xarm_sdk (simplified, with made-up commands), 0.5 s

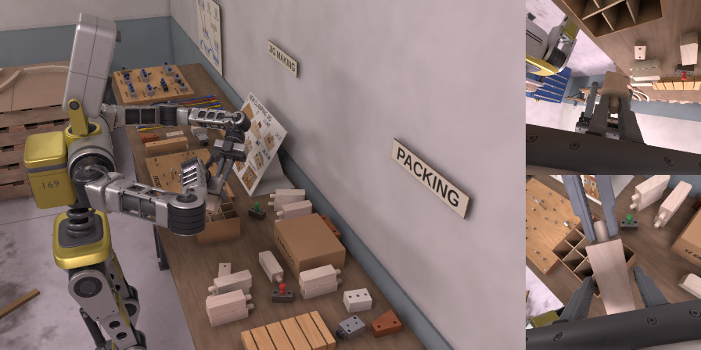R 399 -67 214, 37 47 -80, 78 -63 -1, 58. L 439 -20 248, -50 -62 -60, 78 -63 0, 15. Base. Camera 110 -1416 1136, 27 81 -53, 95 -32 0
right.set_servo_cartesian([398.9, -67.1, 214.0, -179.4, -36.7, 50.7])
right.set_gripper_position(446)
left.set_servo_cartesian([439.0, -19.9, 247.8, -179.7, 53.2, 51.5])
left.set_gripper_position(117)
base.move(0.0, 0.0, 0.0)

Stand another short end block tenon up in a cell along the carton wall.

right.set_servo_cartesian([403.9, -115.3, 233.0, -167.6, -28.9, 26.4])
left.set_servo_cartesian([441.6, -4.8, 251.1, -185.2, 48.0, 43.4])
left.set_gripper_position(4)
